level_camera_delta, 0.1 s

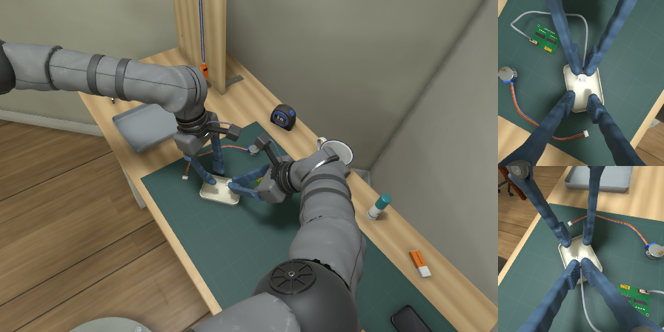R 17 658 408, -61 72 32, 47 1 88, 2. L -39 655 437, 24 96 -11, -54 4 -84, 21. Camera 1496, 6 81 58, 100 -7 0

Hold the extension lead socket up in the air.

R500500500500500500498 L484494507509522503500
